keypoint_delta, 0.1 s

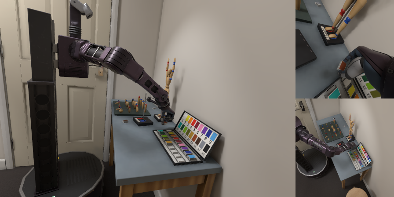R 138 302 748, 1 100 0, 69 0 72, 14, tips 12 21 104, 13 58 105, 5 37 59, -8 34 53, -18 33 48. Base. Camera 345, 3 22 97, 99 -12 0

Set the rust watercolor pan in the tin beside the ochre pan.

R497493443508500515492499490t501512497i501488497m500500498r500500498l501501498 B500500500
